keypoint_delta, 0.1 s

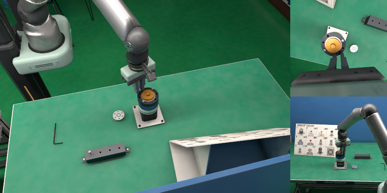R -32 680 560, 0 100 0, -82 0 -57, 12. Camera 827, -1 79 61, 100 2 0

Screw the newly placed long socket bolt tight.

R498500497494500519506500482
